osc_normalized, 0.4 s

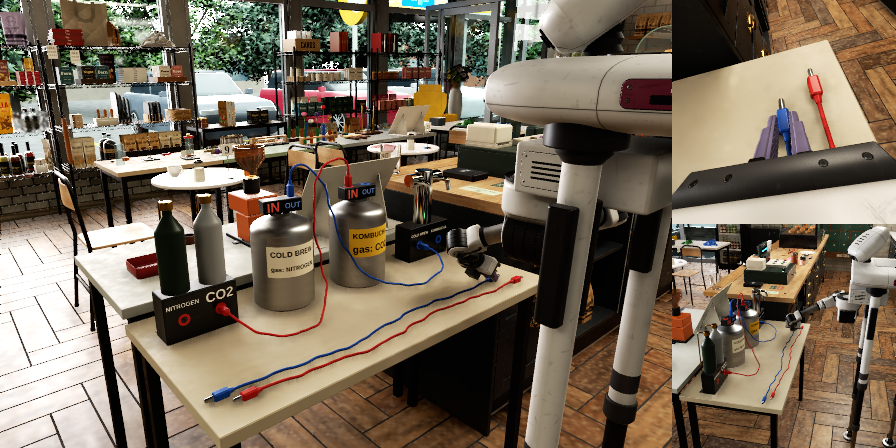R 608 -428 18, 1 -76 -64, -100 0 -1, 16. Base. Camera -198 815 614, 75 -60 -29, -63 -78 -1

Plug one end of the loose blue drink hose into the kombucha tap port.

[0.051, -0.004, 0.177, 0.045, -0.001, 0.214, 1.00, 0.000, 0.000, 0.000]
